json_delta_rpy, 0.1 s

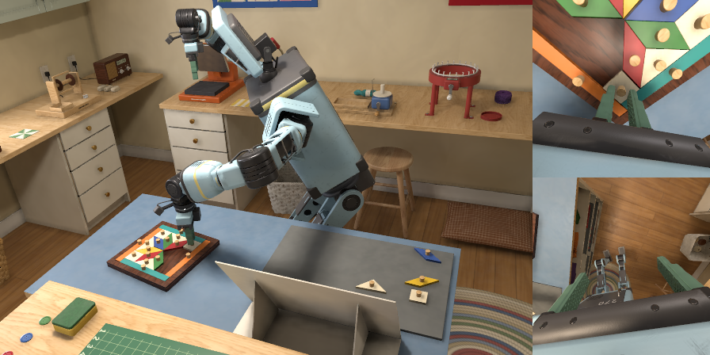R 391 -185 447, 0 0 -100, 0 -100 0, 110. L 457 385 48, 0 0 -100, -10 -99 1, 21. Base. Camera 279 1712 971, -6 -87 -48, -99 11 -8

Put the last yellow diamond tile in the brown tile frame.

{"left": {"position": {"x": -14.1, "y": 7.1, "z": 7.3}, "rotation": {"roll": 0.0, "pitch": 0.0, "yaw": 0.7}}}
